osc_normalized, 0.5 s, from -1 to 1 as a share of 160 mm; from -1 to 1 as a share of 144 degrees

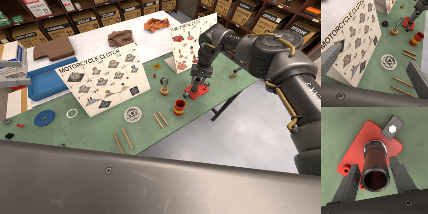R 650 -163 101, 0 -1 -100, 7 100 -1, 48. L 361 485 392, 65 -55 -53, -62 -78 5, 110. Base. Camera 117 7 670, 51 5 -86, 11 -99 0

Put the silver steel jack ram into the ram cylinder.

[-0.029, 0.010, 0.317, 0.003, 0.007, 0.031, 0.13, 0.000, 0.000, 0.000, 0.000, 0.000, 0.000, -1.00, 0.000, 0.000, 0.000]
